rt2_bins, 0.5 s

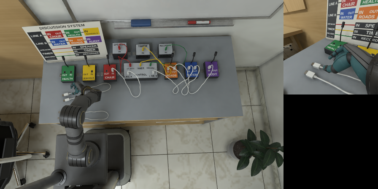R 444 113 52, -19 71 -68, 97 25 -1, 15, tips 12 20 105, 13 59 105, 5 36 62. Base. Camera 113 -289 1280, 23 -2 -97, -4 -100 2

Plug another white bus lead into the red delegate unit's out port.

0 126 133 123 128 128 128 207 128 128 128 128 128 128 128 128 128 128 128 128
